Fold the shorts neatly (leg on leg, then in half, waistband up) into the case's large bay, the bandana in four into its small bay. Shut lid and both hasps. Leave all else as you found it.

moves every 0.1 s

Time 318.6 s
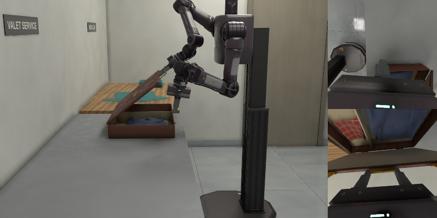C512 R495567796421561499500499400070e530465834 L513600694482598505402482500000e588578746

R522523499501500497500
R521522499500500497500
R519521499
R518521499500500498500
R516519499e495519490
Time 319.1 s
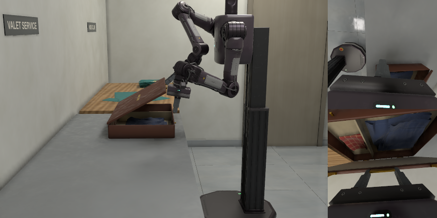C512 R503580796423564499501500400070e528474824 L513600694482598505402482500000e588578746

R515518499e494521492
R513516499500500499500e493522496
R512514499e492523501
R511512498500500499500e495518499
R510510498
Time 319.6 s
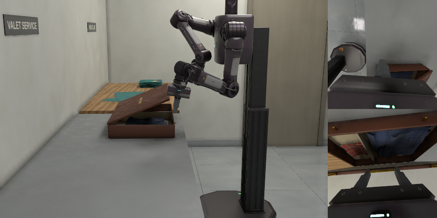C512 R508589796424565499501500400070e525486821 L513600694483598505402483500000e588578746

R507505498500500499500
hold
hold
R505503499500500497500
R506509499500500495500
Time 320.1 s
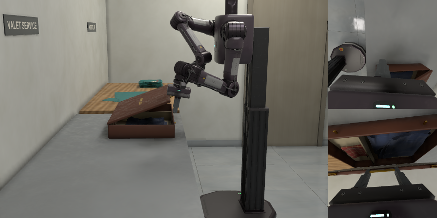C512 R509592796425567499501500400070e525488821 L513600694482598505402482500000e588578746

R507513499500500494500
R508514499500500493500
R508516499500500493500
R508518499500500493500
R508519499500500493500e493513514
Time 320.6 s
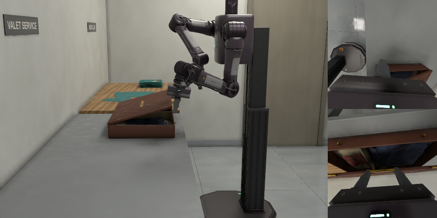C512 R512601796434575499501500400070e522492825 L513600694482598505402482500000e588578746

R508520499500500494500e491522518
R507520499500500496500e494522513
R507520499500500497500e496522509
R506519499500500497500e495523513
R506518498500500497500e495524516
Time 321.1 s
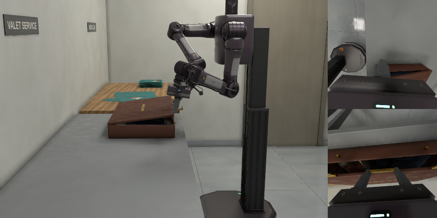C512 R515612796439579500501500400070e519504831 L513600694482598505402482500000e588579745

R505517499500500497500e497522516
R504516499500500497500e499515510
R503514499e499511507
R503511499500500498500e500511508
R502508499e500510510
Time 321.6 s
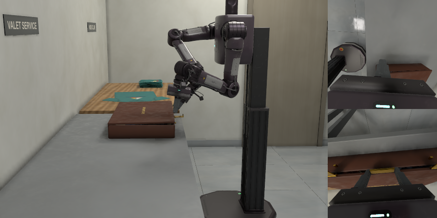C512 R516621796441581500500500400070e519514836 L513600694482598505402482500000e588579746

R502505499e499508510
R502502499
hold
hold
R502501499500500499516
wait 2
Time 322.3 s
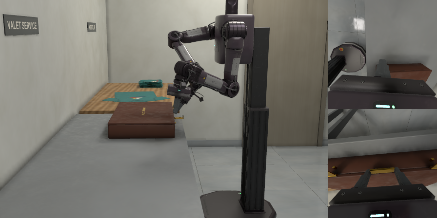C512 R516623796442581500501500400070e519516838 L513600694482598505402482500000e588578746

hold
hold
hold
hold
hold
